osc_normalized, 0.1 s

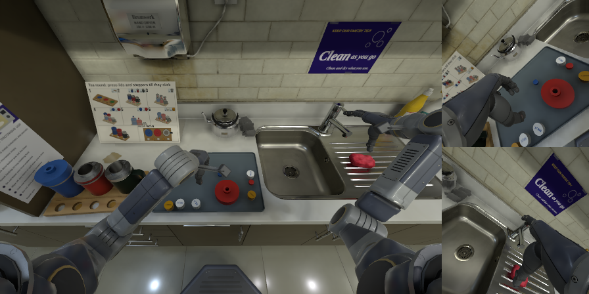R 540 -484 223, 21 0 -98, 98 1 21, 96, tips -12 -11 117, 26 138 102, 4 140 113, -16 134 108, -36 121 88. L 424 65 150, 0 1 -100, -99 14 0, 46, tips 15 -16 124, 24 -77 126, 7 -78 125, -10 -41 66, -21 -40 59. Base. Head 0 49. Camera 112 -1 650, 66 0 -75, 0 -100 0

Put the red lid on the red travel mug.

[0.000, 0.000, 0.000, 0.000, 0.000, 0.000, -1.00, 0.000, 0.000, 0.000, 0.000, 0.000, 0.000, 0.000, 0.000, 0.000, 0.000, 0.000, 0.000, 0.000, 0.000, 0.000, -0.005, -0.147, -0.013, 0.000, 0.000, 0.000, 0.04, 0.000, 0.000, 0.000, 0.000, 0.000, 0.000, 0.000, 0.000, 0.000, 0.000, 0.000, 0.000, 0.000, 0.000, 0.000, 0.000, 0.000, 0.000, 0.000, 0.000]
